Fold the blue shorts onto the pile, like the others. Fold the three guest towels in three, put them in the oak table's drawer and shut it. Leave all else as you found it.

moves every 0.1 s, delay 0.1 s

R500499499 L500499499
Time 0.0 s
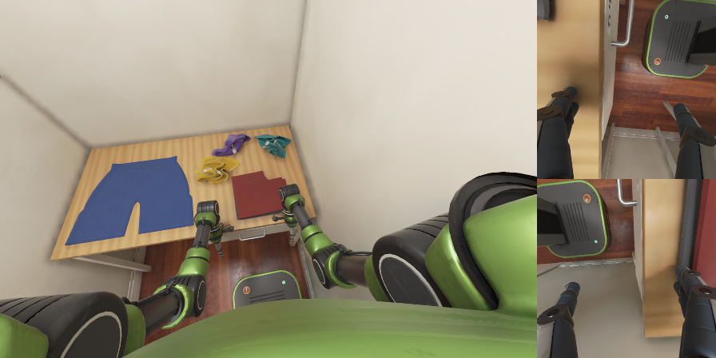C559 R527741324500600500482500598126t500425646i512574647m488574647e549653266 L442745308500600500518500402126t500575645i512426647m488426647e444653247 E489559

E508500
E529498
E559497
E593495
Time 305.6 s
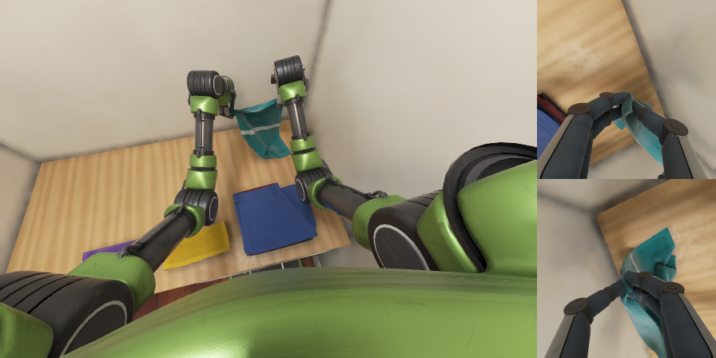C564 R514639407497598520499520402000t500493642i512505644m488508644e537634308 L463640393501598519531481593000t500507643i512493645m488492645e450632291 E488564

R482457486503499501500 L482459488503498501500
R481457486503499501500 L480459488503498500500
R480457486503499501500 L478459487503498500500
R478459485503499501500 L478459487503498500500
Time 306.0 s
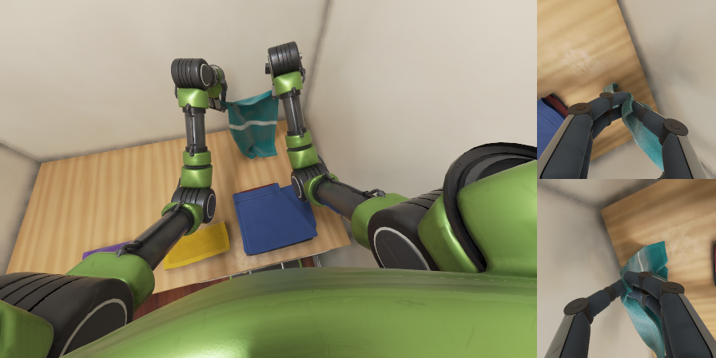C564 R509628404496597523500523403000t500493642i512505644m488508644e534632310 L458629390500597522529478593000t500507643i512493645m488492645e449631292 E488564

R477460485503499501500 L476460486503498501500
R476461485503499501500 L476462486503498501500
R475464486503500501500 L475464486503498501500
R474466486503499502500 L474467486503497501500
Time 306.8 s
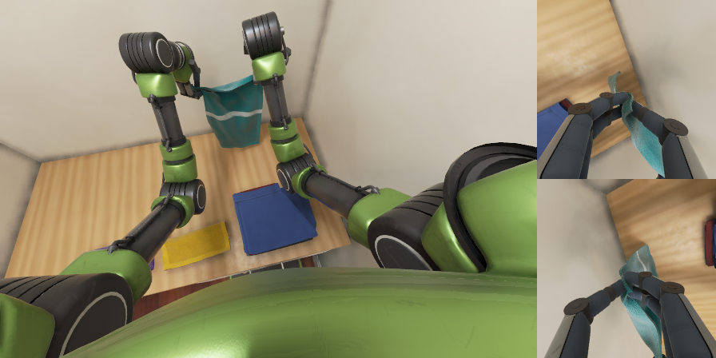C564 R492605395492595529501529404000t500493642i512505644m488508644e522625314 L441607382498596529525472593000t500507643i512493645m488492645e441627297 E488564

R471483486502498500500 L471483487502498501500
R470485487501497500500 L470485486501497501500
R468485487501496499500 L469485486
R467486486501496499500 L468486486500497501500
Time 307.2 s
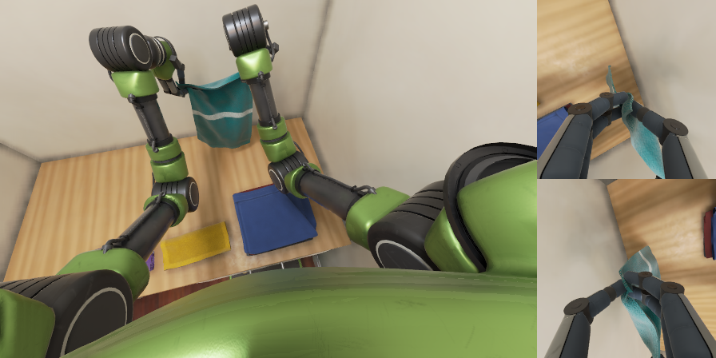C564 R484601392492595531503531405000t500493642i512505644m488508644e517623314 L433602379497595531523470593000t500507643i512494645m488492645e438626297 E488564

R466486485501497499500 L466487486
R465487485501497500500 L465487486501497501500
R464487485501497499500 L463487485
R463488485501497499500 L462488485501497500500
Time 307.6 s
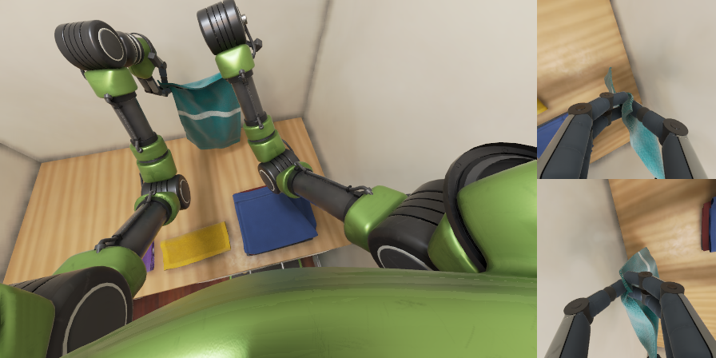C564 R472597388492595531507532405000t500493642i512505644m488508644e509618312 L420598374495595532520470593000t500507643i512494645m488492645e430625298 E488564

R462488485501497499500 L462489485
R460490484501497500500 L461490485501497500500
R459490484501496500500 L460490485
R459491484501496500500 L459491484501497501500
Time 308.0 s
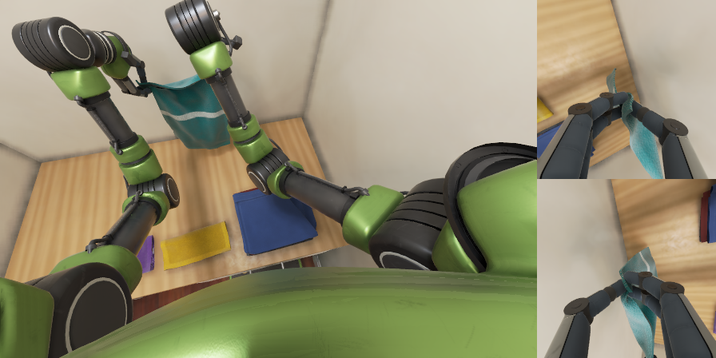C564 R459593383492594532510533406000t500493642i512505644m488508644e502615310 L408595370495595532518469593000t500507643i512494645m488492645e422623297 E488564

R458492484501496499500 L457492484
R457493485502497499500 L457493484500497501500
R455494484502497499500 L456494484
R456495485502497500500 L456495484501497501500
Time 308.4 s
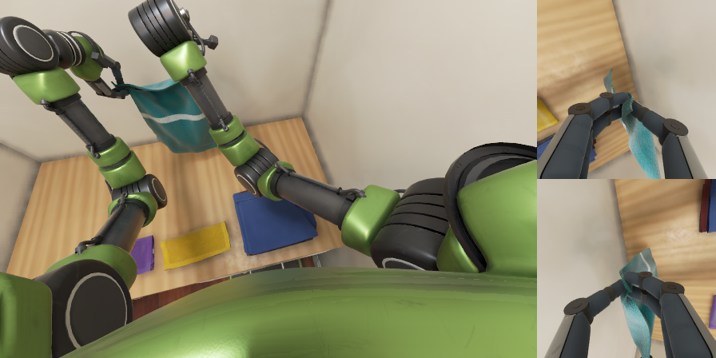C564 R445591379492594533514534407000t500493642i512505644m488507644e494610307 L394593365493594532515469594000t500507643i512494645m488492645e414622295 E488564

R460496486501497500500 L460496486
R466497488 L466497488501498501500
R476498491500498500500 L475498491
R484499494 L484498494
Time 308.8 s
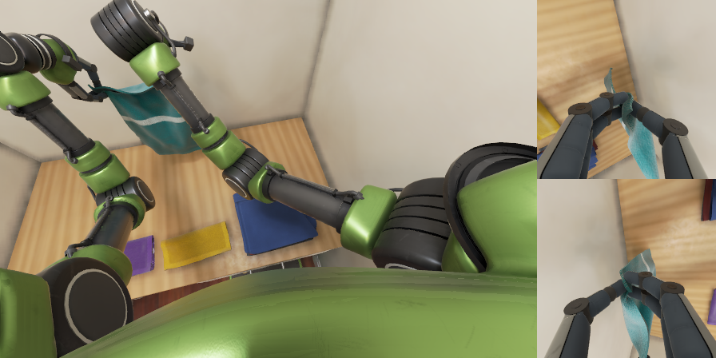C564 R433591375491594533517534408000t500493642i512505644m488507644e489606304 L382592362492594533514468594000t500507643i512494645m488492645e408621292 E488564

L492499496
hold
hold
hold
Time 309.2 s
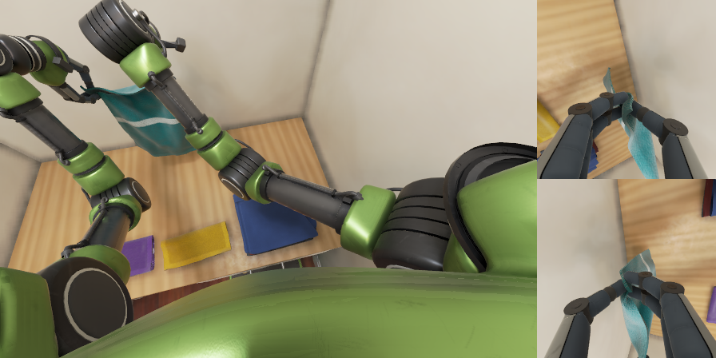C564 R431591375491594533518534408000t500493642i512505644m488507644e488605303 L380592361491594533513468594000t500507643i512494645m488492645e406620291 E488564

hold
hold
R502499498 L502498499
R503499498 L503498500
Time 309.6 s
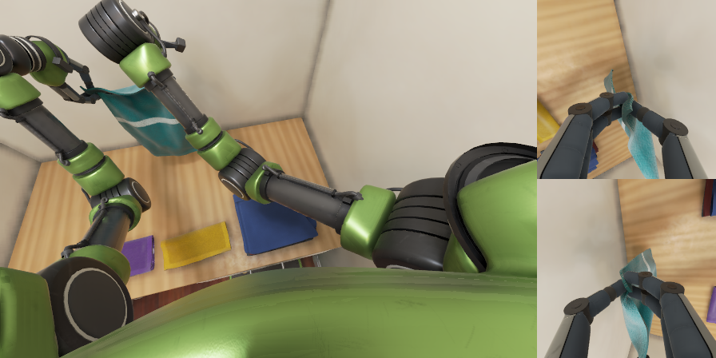C564 R431591374491594533518534408000t500493642i512505644m488507644e488605303 L379592361491594533513468594000t500507643i512494645m488492645e406620291 E488564

L504498500
hold
hold
hold
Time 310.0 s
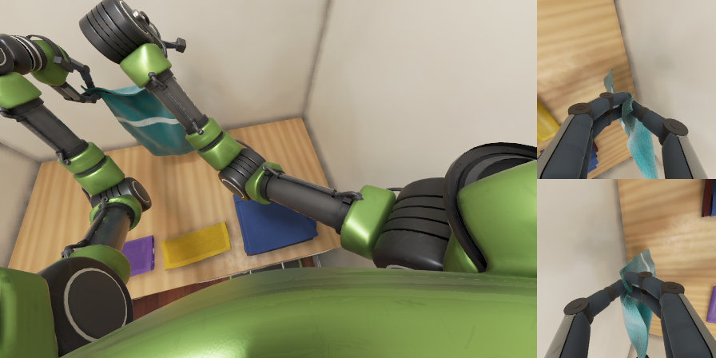C564 R431591374491594533518534408000t500493642i512505644m488507644e488606303 L380592361491594533513468594000t500507643i512494645m488492645e406620291 E488564

hold
hold
hold
hold
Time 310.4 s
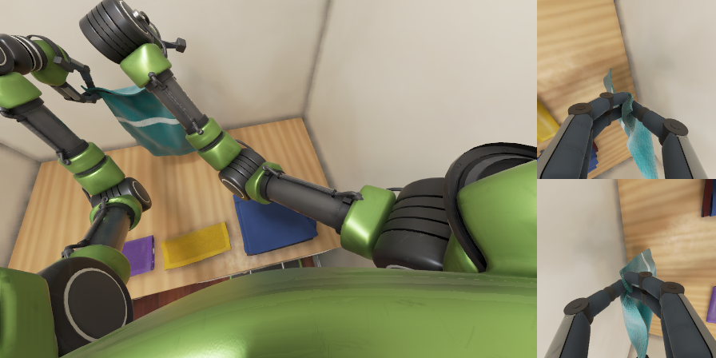C564 R431591374491594533518534408000t500493642i512505644m488507644e488606303 L380592361491594533513468594000t500507643i512494645m488492645e406620291 E488564

hold
hold
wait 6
Lt500477487m500491501
Lm500487501
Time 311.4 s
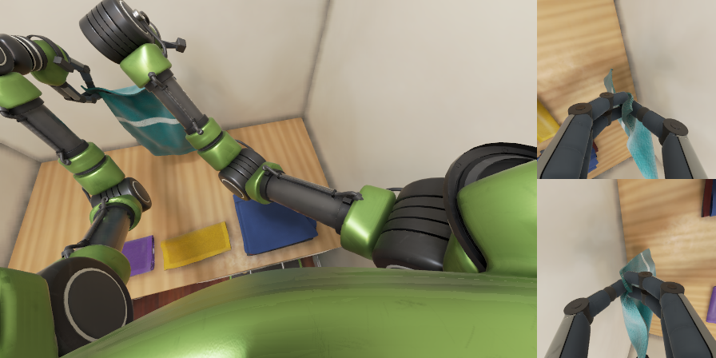C564 R431591374491594533518534408000t500493642i512505644m488507644e488606303 L380592361491594533513468594000t500507643i512493645m488491645e406620291 E488564

Lm500487501
Lm500491500
hold
hold
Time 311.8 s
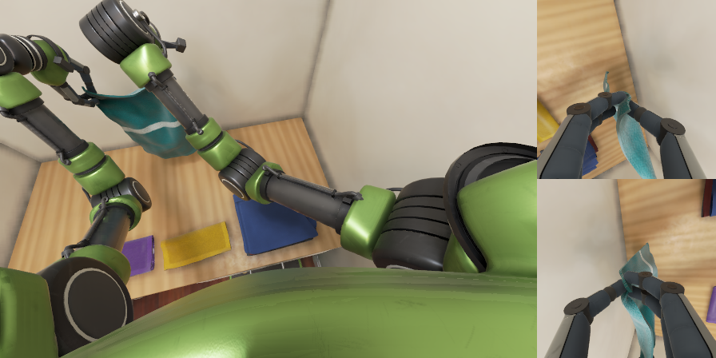C564 R431591374491594533518534408000t500493642i512505644m488507644e488606303 L380592361491594533513468594001t500503642i512491646m488478646e406620291 E488564

hold
hold
hold
hold
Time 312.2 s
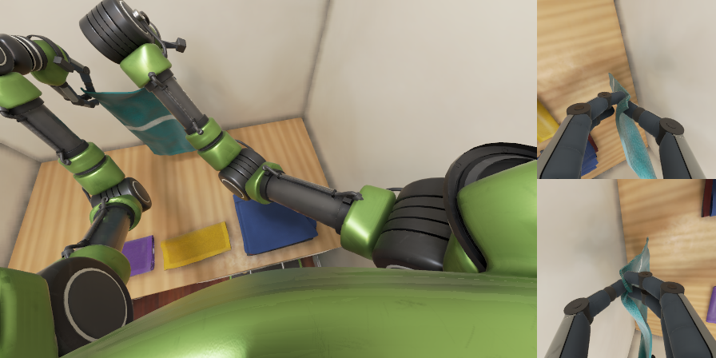C564 R431591374491594533518534408000t500493642i512505644m488507644e488606303 L380592361491594533513468594001t500501641i512490646m488476646e406620291 E488564

hold
hold
hold
hold
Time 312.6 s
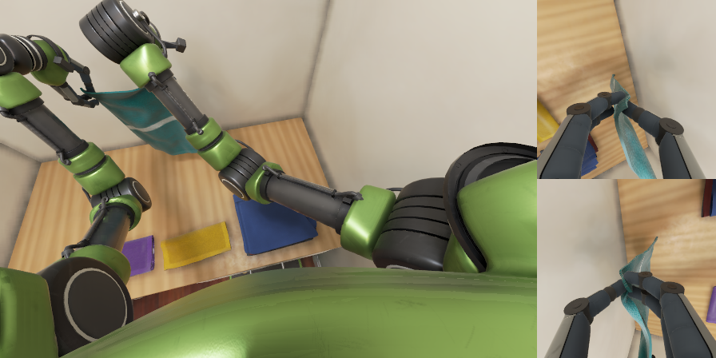C564 R431591374491594533518534408000t500493642i512505644m488507644e488606303 L380592361491594533513468594000t500500641i512490646m488476646e406620291 E488564

hold
hold
hold
hold
